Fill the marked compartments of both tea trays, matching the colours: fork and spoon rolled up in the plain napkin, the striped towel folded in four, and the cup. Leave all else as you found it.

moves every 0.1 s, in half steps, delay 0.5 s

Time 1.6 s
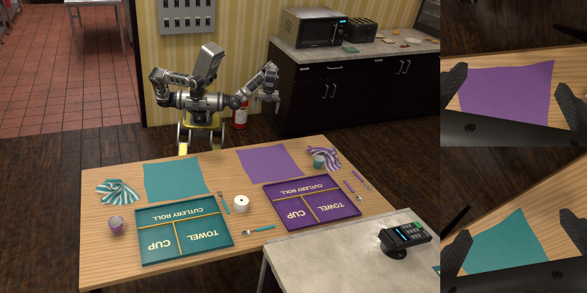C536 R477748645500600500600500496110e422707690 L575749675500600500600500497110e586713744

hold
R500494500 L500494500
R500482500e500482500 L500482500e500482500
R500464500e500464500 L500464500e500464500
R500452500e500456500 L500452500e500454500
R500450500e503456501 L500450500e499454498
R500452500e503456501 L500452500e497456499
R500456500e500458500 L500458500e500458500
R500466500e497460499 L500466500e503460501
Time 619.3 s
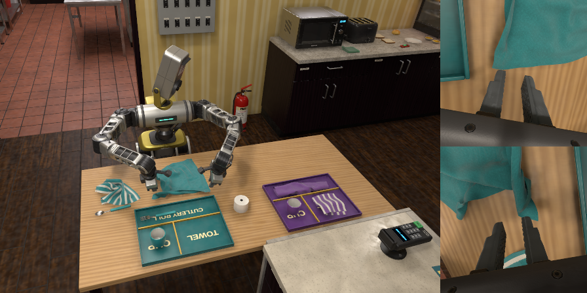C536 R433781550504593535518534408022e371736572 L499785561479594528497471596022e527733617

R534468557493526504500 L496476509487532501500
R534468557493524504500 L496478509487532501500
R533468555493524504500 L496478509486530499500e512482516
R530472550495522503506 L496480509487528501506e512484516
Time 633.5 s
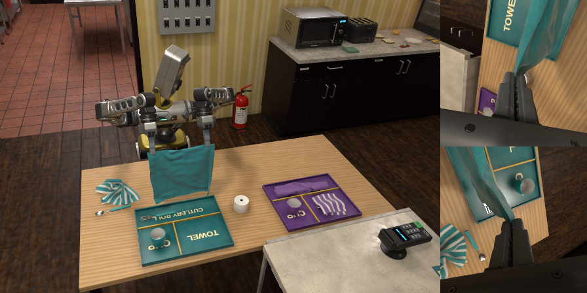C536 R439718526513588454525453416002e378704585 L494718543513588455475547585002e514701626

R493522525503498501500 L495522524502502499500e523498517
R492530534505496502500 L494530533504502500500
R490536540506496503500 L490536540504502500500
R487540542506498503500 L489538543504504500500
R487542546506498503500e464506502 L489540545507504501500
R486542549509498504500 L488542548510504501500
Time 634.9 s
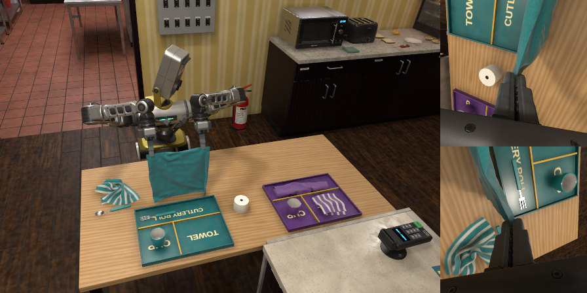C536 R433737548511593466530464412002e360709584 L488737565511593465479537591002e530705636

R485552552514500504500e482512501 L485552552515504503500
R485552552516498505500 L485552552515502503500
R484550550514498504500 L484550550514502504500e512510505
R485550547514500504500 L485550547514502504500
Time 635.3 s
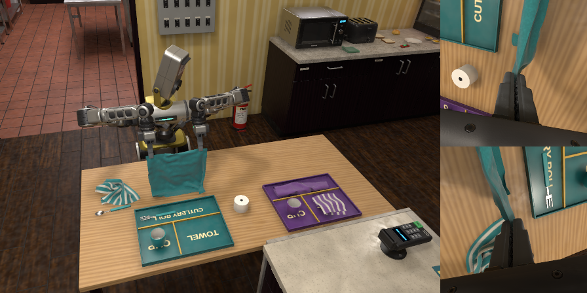C536 R429748559508596474531473409002e355713584 L485749576508596474480527594002e534708638

R486550545514500504500 L487548546514504504500
R488548544514500504500 L488550544514504504500
R488548544514500504500 L489548543514504504500
R489548541514500504500 L487548542514502504500
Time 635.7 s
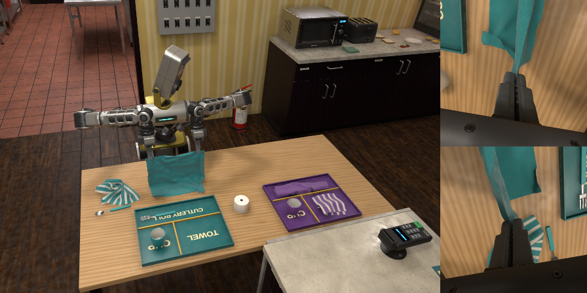C536 R426760571505599484532483407002e351716584 L481760587505599484481517597002e537711638

R489548541514500504500 L487546542514502504500
R487546542514500504500 L489546541514504504500
R489544541514500504500e498512497 L490544540512504505500
R489540538511500503500 L489540538512504505500
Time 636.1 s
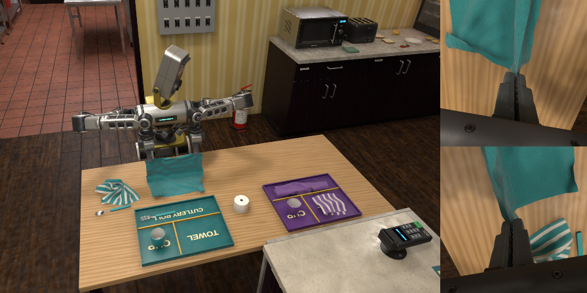C536 R423771581502600494532493406002e349721582 L478771597502600493483507598002e539715638

R491534533508500502500 L489536534509504504500
R492532530508500502500 L492532530508504502500
R491530528508500502500 L492530530507502501500e499506494
R491528528505500502500 L492528527505502502500e497504495
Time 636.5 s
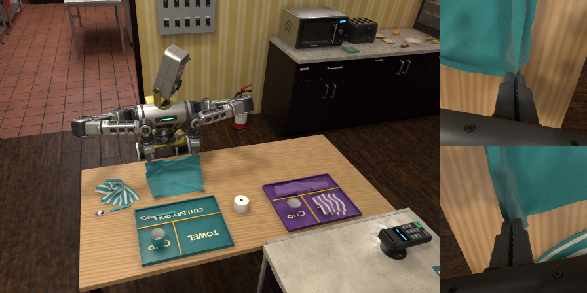C536 R420781590499600504532504405002e349725581 L476781606499600503486497599002e541719636

R492526527504500500500 L491524525504504503500
R495524524504500500500 L493522525504504503500
R495520519503500501500 L494520522
R494516517 L495518516
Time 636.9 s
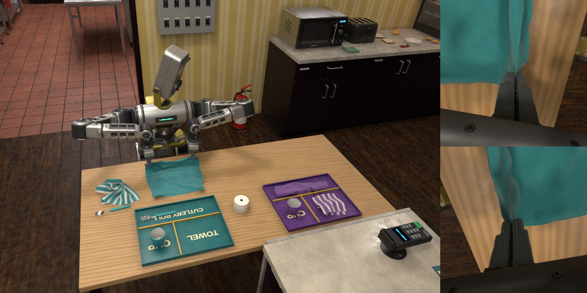C536 R418789597497599510532511406002e349728580 L474789613497599510488490599002e541722635

R496512514 L495512512500502500500
R498508508 L498508508
hold
hold
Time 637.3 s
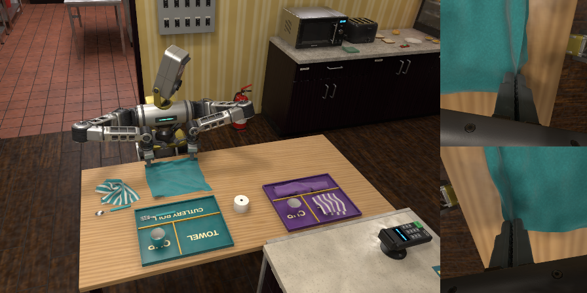C536 R416794602497599513532514406002e348730579 L472794619496599513491487599002e541724634

R500500500 L500500500
hold
R500500500500500500520 L500500500500500500520
hold
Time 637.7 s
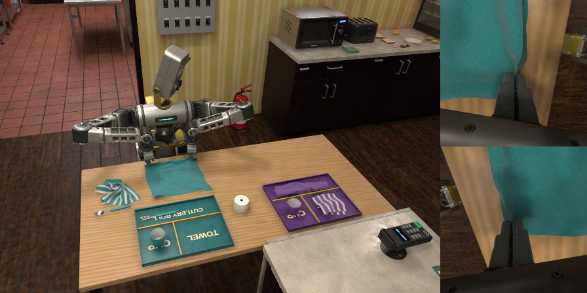C536 R416796605497599514532514406002e349731579 L471797621496599513492487599002e541725633

hold
hold
hold
hold
R500494500 L500494500500502500500
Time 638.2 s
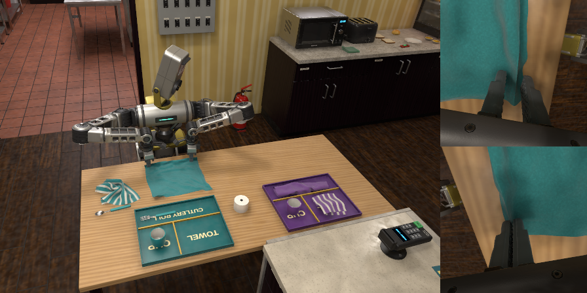C536 R416796605497599514532514406022e349731579 L471797621496599513492487599022e541725633

R501486497498500501500 L502486499500504500500
R502474495496500500500 L501474497498506501500
R503466494496500500500 L502466495496508500500
R506466485496500500500 L509464491496514500500
R509468472495500498500 L515468487496520500500
R517474456 L524474482497528502500
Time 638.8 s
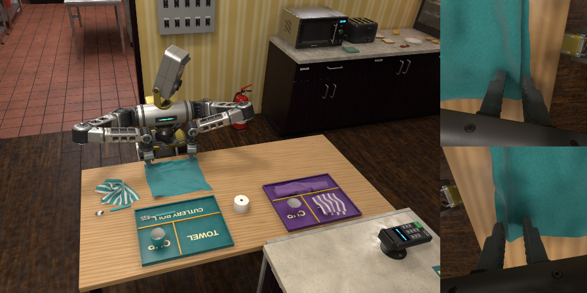C536 R416795605496599513532514406022e349730579 L471795621496599513493487599022e541724633

R523478443497500499500e512488498 L530480476498532501500
R528482439496500500500 L533484472498534501500
R527484437495500498500 L533484472497536502500
R526484435496500497500 L534482474497538502500
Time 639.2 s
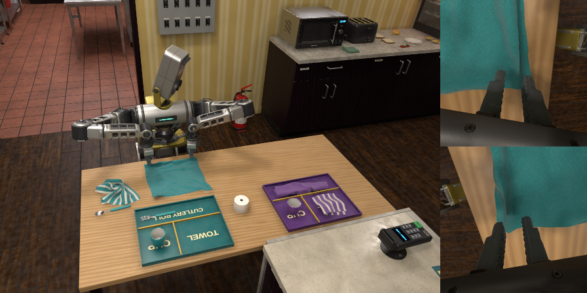C536 R417789602497599510532510406022e348727580 L473789620497599510501490599022e542722637

R527484434495500498504 L535482473497538502500
R527484434 L534484472497536502500
R528484436495500498500 L534484472497536502500
R528484436 L534484472497536499500
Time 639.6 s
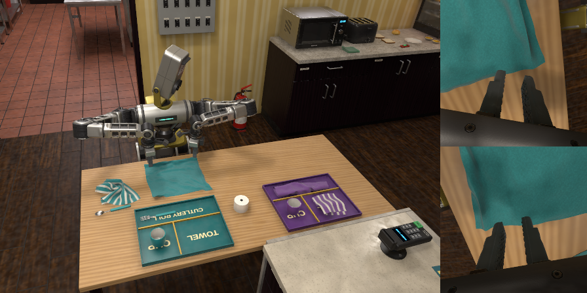C536 R422784590497600507532508406022e352725579 L479784614498600509525492596022e546724641

R526482435495500498500e531490494 L534484474497538499500e507500512
R526484435 L534484474497538502500
R527486437495500498500 L534484474497536502500
R526492440 L531488473498536501500
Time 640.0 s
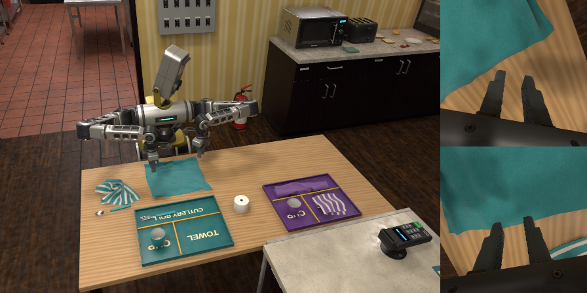C536 R428780576498600505532505405026e357725577 L487780609498600507551495586022e549726644

R522500444496500497500 L527492475498538501500
R518508446495500498500 L525496479498538501500
R516512450 L524498482497536499500
R517514452497500499500 L522500483497536499500
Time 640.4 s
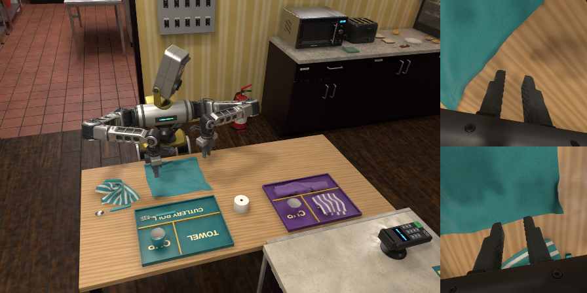C536 R434776560499600501532501405026e365724576 L495776602499600505575498566022e550727647

R517514452497500499500 L522500483498536501500
R517514452497500499500 L522500483498536501500
R517516452496500500500 L522500483497538499500e501502502
R516514450495500498500 L522500483499538498500e501500502
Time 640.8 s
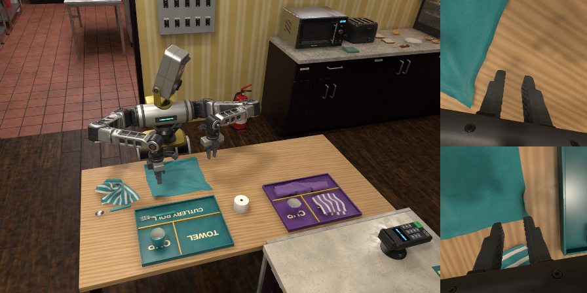C536 R439777548500600499532499405026e371726574 L501775597500600503591499542022e551729647

R515514453 L522500483500536500500e500502500
R515514453497500499500 L521502481498536501500
R517514452497498499500 L521500481498536501500
R515514453497498499500 L522500483497536499500
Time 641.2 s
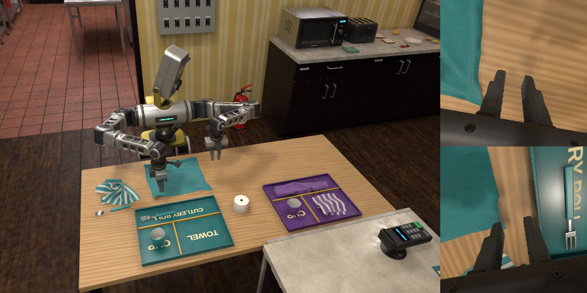C536 R442780539500600498532498405026e379729573 L505775594500600502598500519022e552731647

R515512457497500499504 L519500485497532499506
R512510468497500499500 L515500489500524500500
R507506480497500499500 L509500492500516500500
R501504490
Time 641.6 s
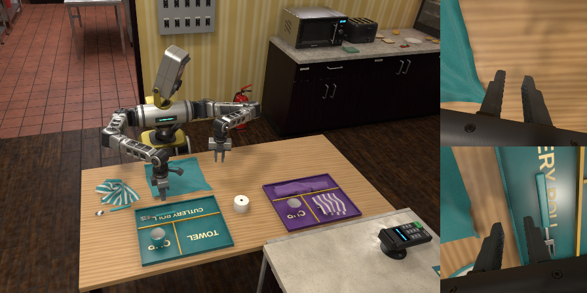C536 R446784527501600495533495406026e387732573 L511775590500600501599500488022e552732647

hold
L500500500500500500500
hold
hold
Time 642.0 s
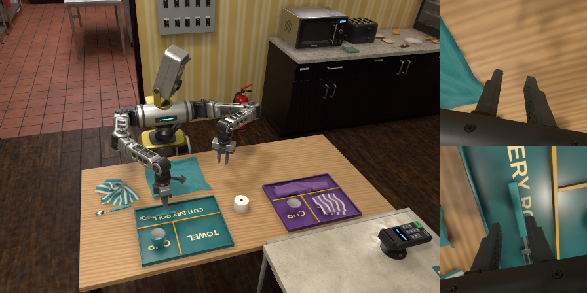C536 R448786520502600494533494406030e396735574 L514775588500600501595500470028e552733647

hold
R502502499
R502508499
R502516499
R499522498
R499526498
R501528497499502498500
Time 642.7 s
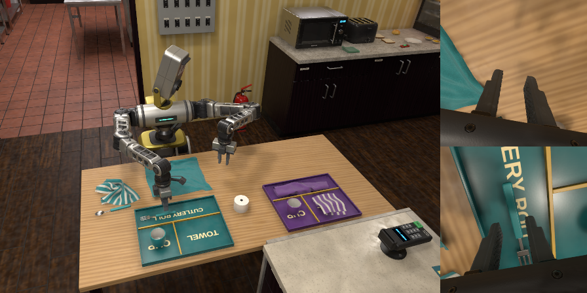C536 R448786519502600493533493406030e396735574 L514775587500600500595500468028e552733647

R501528497
R501524497
R502516499
R502510499
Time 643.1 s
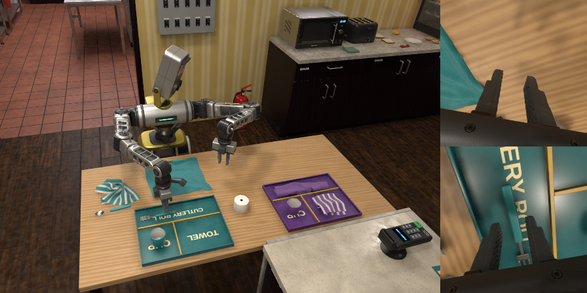C536 R448791519502600493533493406030e396738573 L514775587500600500595500469028e552733647

R500506500
hold
hold
hold
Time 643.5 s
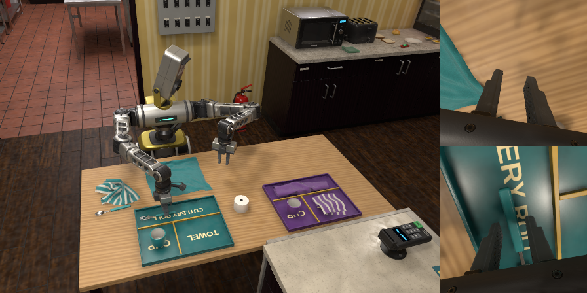C536 R449795519502600493532493405030e396740573 L514775587500600500595500469028e552733647

R500498500500500500495
hold
R500500500500500500495
R500500500500500500495
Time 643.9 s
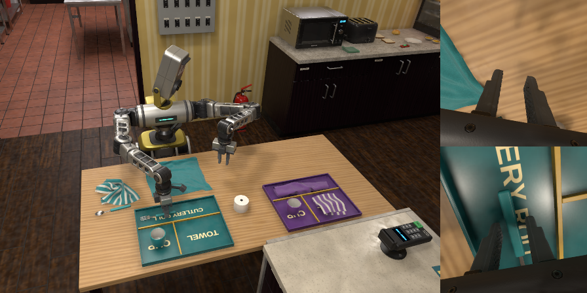C536 R449797519502600493532493405030e396740573 L514775587500600500595500469028e552733647

R500500500500500500495
R500500500500500500495
R500500500500500500495
R500500500500500500495
hold
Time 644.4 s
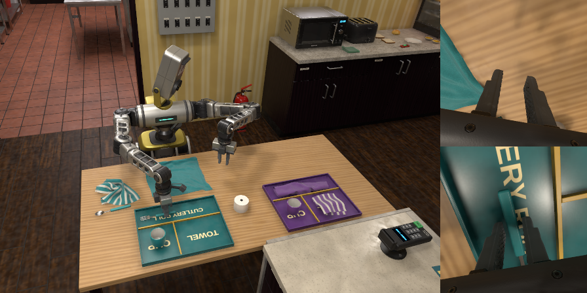C536 R449796519502600493532493405020e396740573 L514775587500600500595500469028e552733647

hold
R500500500500500500496
R500500500500500500504
hold
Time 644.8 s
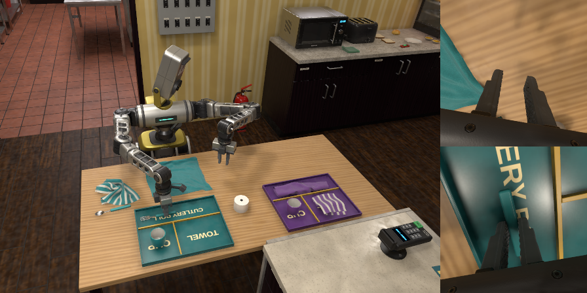C536 R449796519502600493532493405013e396740573 L514775587500600500595500469028e552733647

hold
R500494500
R501488502
R500478504
R502470508501500502500
R505466520
R506468536500502500500
R510474554
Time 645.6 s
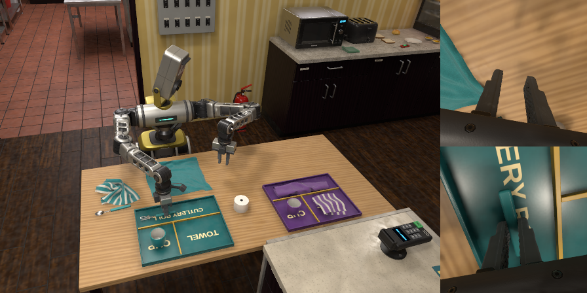C536 R449795519502600493532493405013e396740573 L514775587500600500595500469028e552733647

R514478570500502500500e466468501
R514482579501504502500
R513484580
R514490579502502499500
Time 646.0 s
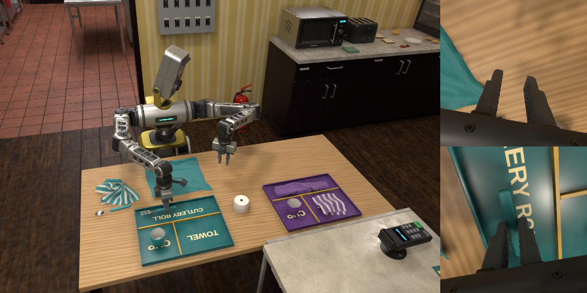C536 R450788525502600493531493405013e393736573 L514775587500600500595500469028e552733647

R518496577
R518506577
R518512577
R517516575
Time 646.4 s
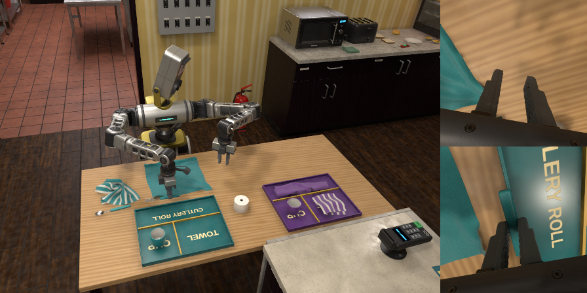C536 R453784542501600493529493405013e386729573 L514775587500600500595500469028e552733647

R519516574
R518516573
R515514567
R511512549e514492504
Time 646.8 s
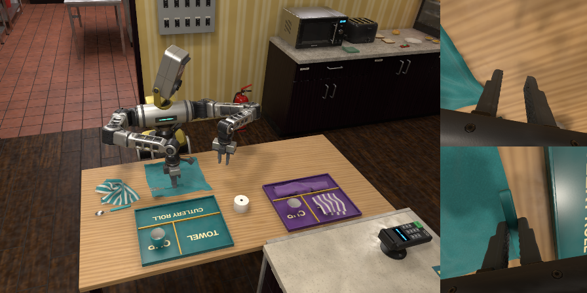C536 R456785556502600493529493405013e384727574 L514775587500600500595500469028e552733647

R508508530
R504504516
hold
hold
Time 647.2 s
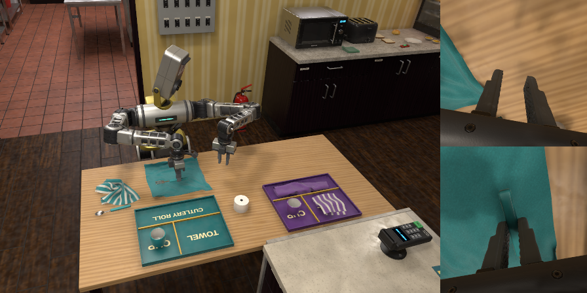C536 R460789572502600493529493405013e387727574 L514775587500600500595500469028e552733647

hold
R500504500
R500508500
R500516500
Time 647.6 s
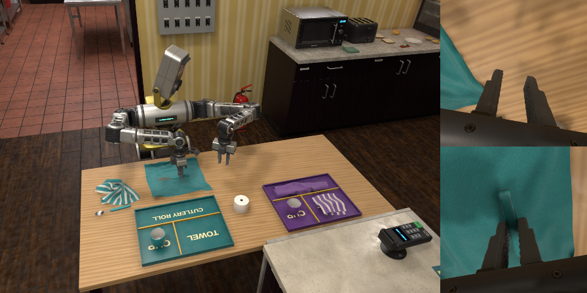C536 R461790576502600493529493405013e388726575 L514775587500600500595500469028e552733647

R500524500
R500526500500502500500
R502524499
R503520501
R500514500
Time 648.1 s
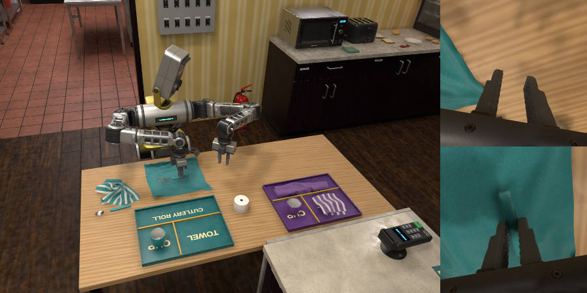C536 R461791576502600493529493405013e389727574 L514775587500600500595500469028e552733647

hold
R500500500
hold
hold
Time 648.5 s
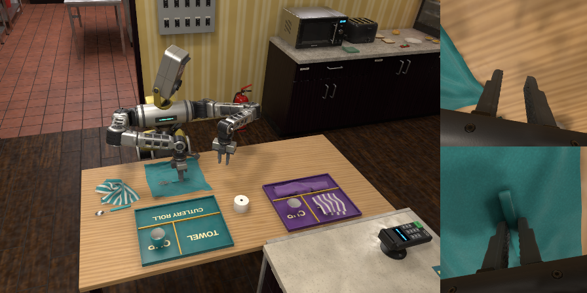C536 R461797576502600493528493404013e389729574 L514775587500600500595500469028e552733647

R500500500500500500510
R500500500500500500509
hold
hold
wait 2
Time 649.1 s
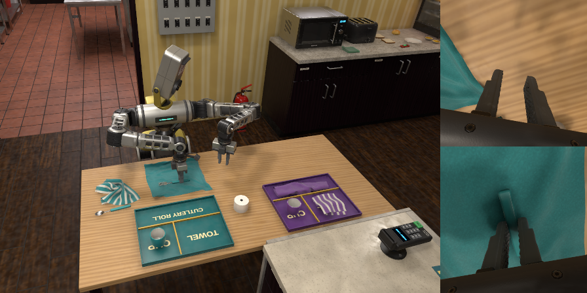C536 R461797576502600493528493404013e389730574 L514775587500600500595500469028e552733647

R500494500
R500488500
R500478500
R497472499502500499500
R491468496502498499500
R481468486
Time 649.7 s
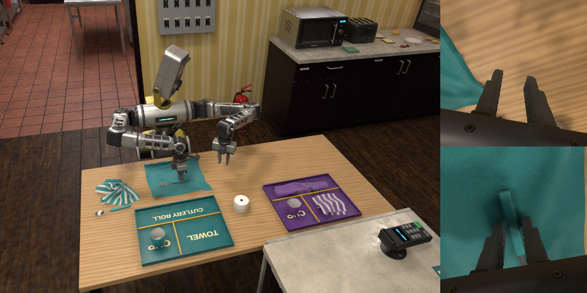C536 R461797576502600493528493404022e389729574 L514775587500600500595500469028e552733647

R464474472
R448478460502498499500
R439482452503498501500
R434482448
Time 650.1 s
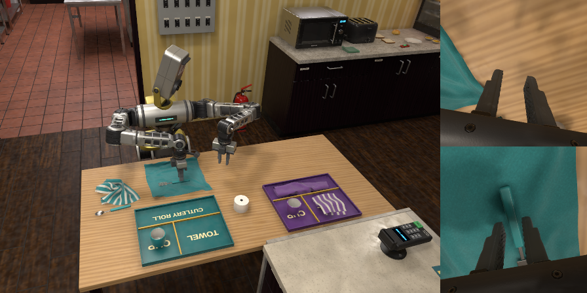C536 R460791576502600494529493404022e388727574 L514775587500600500595500469028e552733647

R433482446501498502500
R433482446
R433484446503498501500e449496511
R433486446503498501506
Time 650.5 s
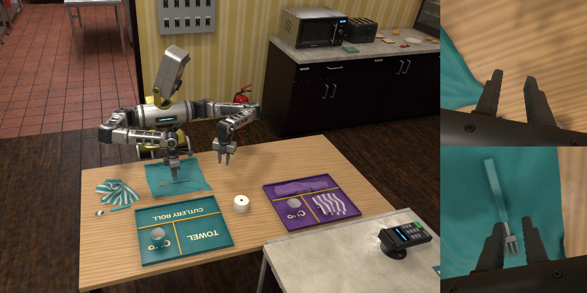C536 R448786567502600495530494405022e377726574 L514775587500600500595500469028e552733647

R434490448501498502500
R435498449501498502500
R439506452503496501500
R441512453503496501500
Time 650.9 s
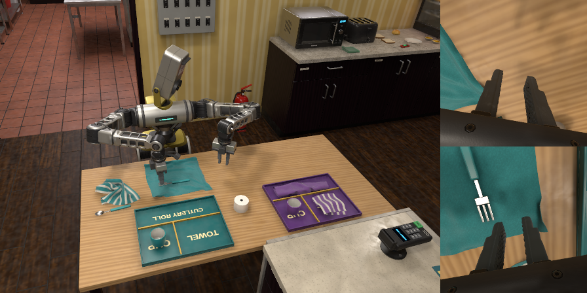C536 R435782556502600496531496405022e364726575 L514775587500600500595500469028e552733647

R442514454501496502500
R442514454501496502500
R444514458
R451514461503498501500
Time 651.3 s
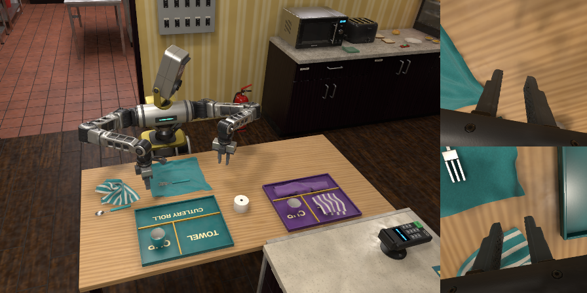C536 R420782544502600498534498406028e355729577 L514775587500600500595500469028e552733647

R463510470
R478506480501498502500
R489504492
hold
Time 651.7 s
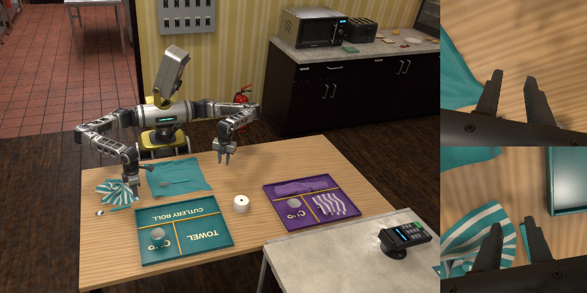C536 R409785535501600499536499407028e350732578 L514775587500600500595500469028e552733647

R500500500
hold
hold
hold
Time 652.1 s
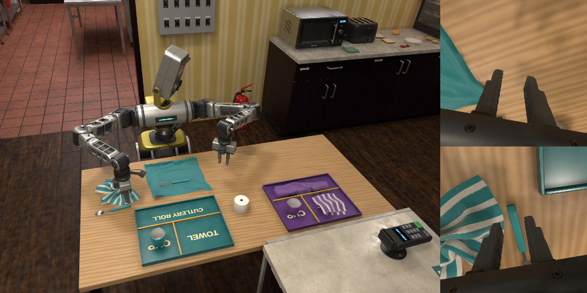C536 R403786531500600501537500407028e349733578 L514775587500600500595500469028e552733647

R502504499
R502512499
R502522499
R503528498500498500496
R502532499
R502532499
R500528500
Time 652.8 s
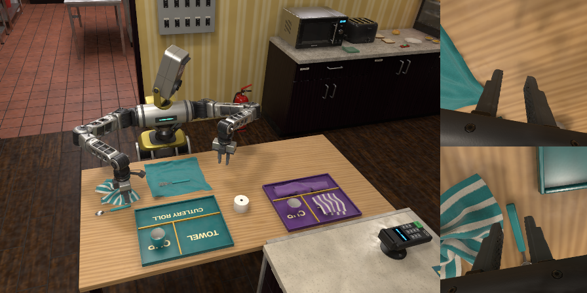C536 R403788530500600500537500407028e349734578 L514775587500600500595500469028e552733647

R500524500e500502500
R500516500
R502508499
hold
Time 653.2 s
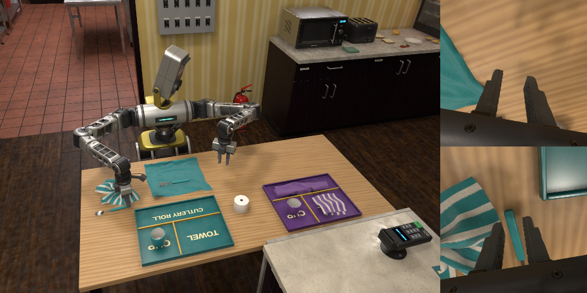C536 R404794530500600500538500407024e349737577 L514775587500600500595500469028e552733647

R500502500
hold
hold
R500500500500500500495
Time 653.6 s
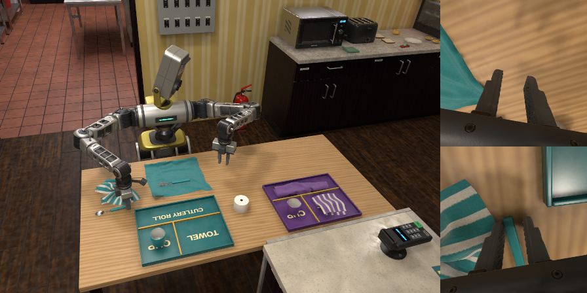C536 R404798530500600500538500407024e350737577 L514775587500600500595500469028e552733647

hold
R500500500500500500495
hold
R500500500500500500495
hold
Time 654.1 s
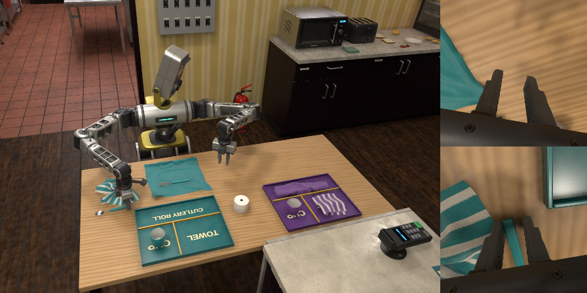C536 R404798530500600500538500407019e350737577 L514775587500600500595500469028e552733647

R500500500500500500496
R500500500500500500504
hold
hold
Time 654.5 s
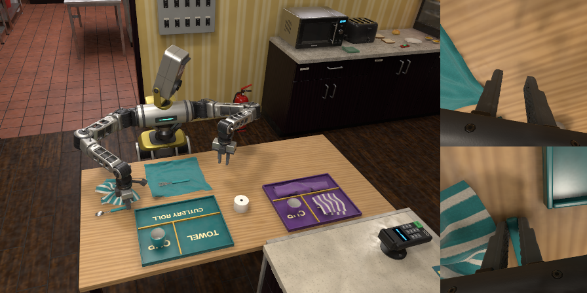C536 R404798530500600500538500407014e350737577 L514775587500600500595500469028e552733647

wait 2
R500494500 L502500499500502500500
R500488500 L502500499500506500500
R502476499498498501500 L503500501500510500500
R503468501 L504500500500514500500
R504464503 L506500499500516500500
R510464506 L506500499500518500500
R523468517500502500500 L508500498500520500500
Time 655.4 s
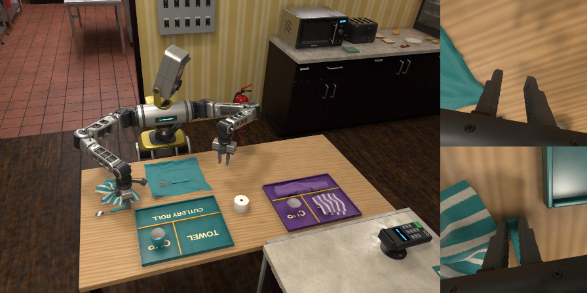C536 R404797530500600500538500407013e350737577 L514775587500600500594500467028e552733647

R539474529 L511500496500522500500
R554480539501502502500 L514500497500524500500
R566486548501504502500 L516500496500524500500
R571488552500504500500 L518500495500524500500e502494508
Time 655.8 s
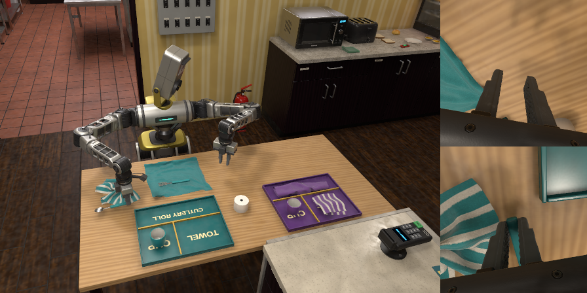C536 R405790531500600500539500408013e350734578 L515775587500600500590500456028e552733647

R572488554499504498500 L518500495500526500500e502494508
R569488553 L518498495500526500500e502502503
R569488553502504499500 L518500495500524500500
R571490552e550480495 L516500496500524500500
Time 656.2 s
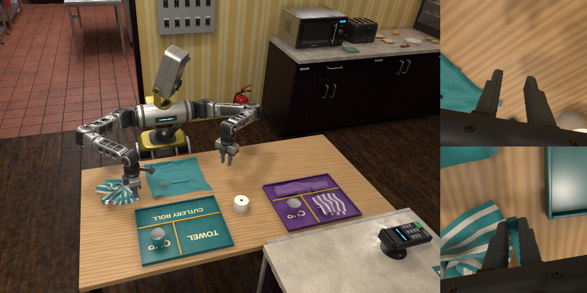C536 R418785540499600500536500407013e355731576 L519775586500600500579500439028e553734648

R569494553500504500500 L513500495500522500500
R566502552 L510500494500520500500
R562510550 L508500493500520500500
R562514550500502500500 L508500493500518500500
